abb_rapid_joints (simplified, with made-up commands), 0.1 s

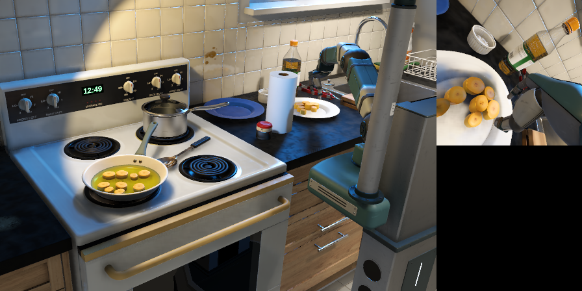R joints 31 65 42 35 -19, 738 -404 68, -6 -19 -98, 96 -28 0, 32, tips 15 14 124, 15 78 125, 7 44 74. Torso joints 657. Base. Camera -722 1067 725, 76 -49 -42, -53 -85 4
MoveAbsJ [31.0,64.5,41.7,35.4,-18.6], v10, fine, tool0;
g_MoveTo 31.7;
Set_thumb [15.2,14.4,124.3];
Set_index [14.9,78.4,125.3];
Set_middle [6.7,43.7,74.2];
Set_torso [656.9];
Set_base [0.0,0.0,0.0];

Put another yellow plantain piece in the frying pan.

MoveAbsJ [31.0,66.0,43.1,32.3,-19.0], v200, fine, tool0;
g_MoveTo 32.0;
Set_thumb [14.9,14.1,123.9];
Set_index [14.9,78.6,125.3];
Set_middle [6.7,43.7,74.3];
Set_base [-0.1,0.0,0.0];
